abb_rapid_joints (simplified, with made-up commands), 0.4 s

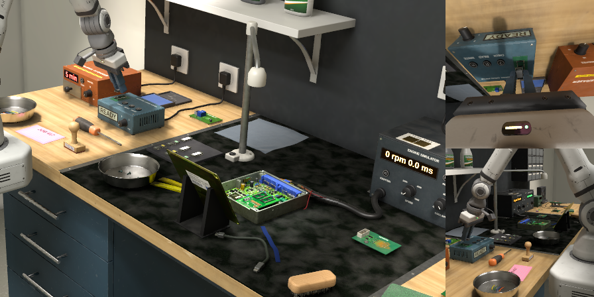R joints -11 22 123 -21 13 31, 567 83 101, 39 0 -92, 0 100 0, 15. Torso joints 562. Camera -702 -1599 796, 66 65 -38, 72 -69 6
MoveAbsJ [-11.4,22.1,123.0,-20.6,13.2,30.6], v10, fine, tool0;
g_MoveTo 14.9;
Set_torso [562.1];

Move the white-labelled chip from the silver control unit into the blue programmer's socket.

MoveAbsJ [-11.7,24.1,122.9,-24.5,11.6,34.9], v40, fine, tool0;
g_MoveTo 0.3;
